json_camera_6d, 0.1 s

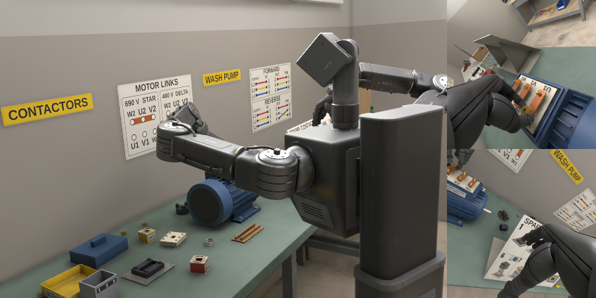R 346 -82 1513, 7 97 23, -54 -16 82, 81, tips 13 -10 103, 18 89 104, 3 90 105, -11 90 102, -24 88 86. L -22 44 1535, 6 97 23, -84 17 -51, 5, tips 15 -27 104, 13 -52 105, 5 -38 53, -8 -35 48, -18 -34 43. Base. Camera 599, -7 -97 -23
{"right": {"position": [0.346, -0.082, 1.513], "rotation": [-0.836, 0.182, -0.518, -0.545, -0.160, 0.823], "gripper": 0.081, "thumb": [0.013, -0.010, 0.103], "index": [0.018, 0.089, 0.104], "middle": [0.003, 0.090, 0.105], "ring": [-0.011, 0.090, 0.102], "little": [-0.024, 0.088, 0.086]}, "left": {"position": [-0.022, 0.044, 1.535], "rotation": [0.534, 0.163, -0.830, -0.843, 0.174, -0.508], "gripper": 0.005, "thumb": [0.015, -0.027, 0.104], "index": [0.013, -0.052, 0.105], "middle": [0.005, -0.038, 0.053], "ring": [-0.008, -0.035, 0.048], "little": [-0.018, -0.034, 0.043]}, "base": [0.000, 0.000, 0.000]}

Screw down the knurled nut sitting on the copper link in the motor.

{"right": {"position": [0.346, -0.082, 1.513], "rotation": [-0.836, 0.183, -0.518, -0.545, -0.160, 0.823], "gripper": 0.081, "thumb": [0.013, -0.010, 0.103], "index": [0.018, 0.089, 0.104], "middle": [0.003, 0.090, 0.105], "ring": [-0.011, 0.090, 0.102], "little": [-0.024, 0.088, 0.086]}, "left": {"position": [-0.020, 0.044, 1.534], "rotation": [0.387, 0.191, -0.902, -0.919, 0.156, -0.362], "gripper": 0.000, "thumb": [0.012, -0.038, 0.100], "index": [0.015, -0.040, 0.101], "middle": [0.005, -0.038, 0.053], "ring": [-0.009, -0.036, 0.047], "little": [-0.019, -0.035, 0.042]}, "base": [0.000, 0.000, 0.000]}
